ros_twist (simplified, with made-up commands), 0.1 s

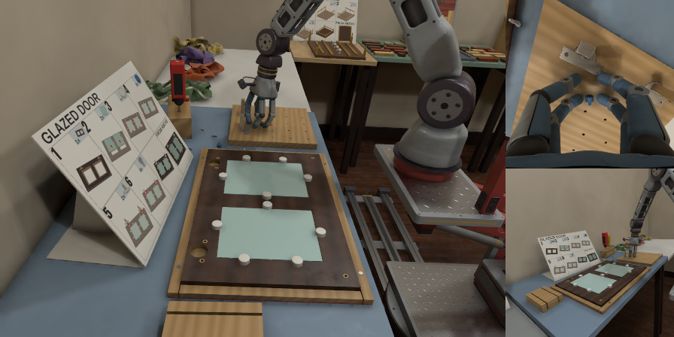R 757 -220 857, 12 6 -99, 47 -88 0, 23, tips 18 -19 147, 18 20 147, -18 19 146, -18 -19 146. Base. Camera 800 875 1356, -3 -85 -53, -100 0 5

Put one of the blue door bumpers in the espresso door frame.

twist: {linear: {x: 0.000, y: 0.000, z: 0.000}, angular: {x: 0.00, y: 0.00, z: 0.00}}
gripper: {position: 0.018}
thumb: {thumb_x: 0.000, thumb_y: 0.033, thumb_z: 0.007}
index: {index_x: 0.000, index_y: -0.026, index_z: 0.000}
middle: {middle_x: 0.000, middle_y: -0.030, middle_z: 0.001}
ring: {ring_x: 0.000, ring_y: 0.023, ring_z: 0.008}
cmd_vel: {linear: {x: 0.000, y: 0.000}, angular: {z: 0.00}}
